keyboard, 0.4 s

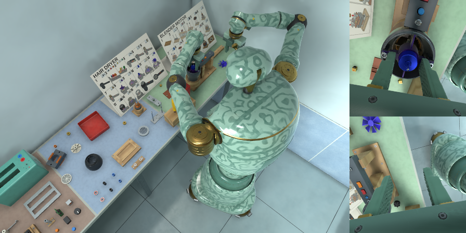R 276 988 979, 0 100 0, 73 0 -69, 48. L 68 1071 960, 0 100 0, 76 0 -65, 38. Base. Camera 2029, -3 86 50, 100 4 0

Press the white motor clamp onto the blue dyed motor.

R> d59 f29 w66 e3 L> r20
